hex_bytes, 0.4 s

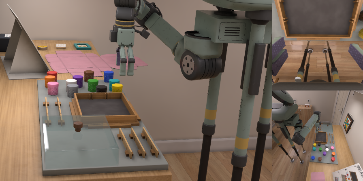R -22 404 1484, 0 100 0, -22 0 98, 120. Base. Camera 576, 2 30 95, 100 -6 0

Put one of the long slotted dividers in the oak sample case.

9398058618047FCA29557800800800
